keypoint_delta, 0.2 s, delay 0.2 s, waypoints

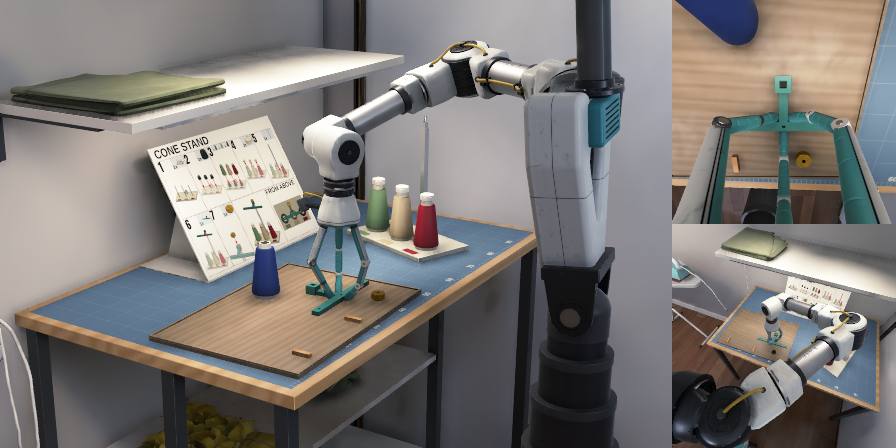R 4 752 1968, 0 100 0, 87 0 49, 21, tips 0 -16 200, 13 7 200, -18 10 199. Camera 772, 0 30 96, 100 0 0

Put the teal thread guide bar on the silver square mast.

R499503499506499502498499497t500500500i495497500m501500500
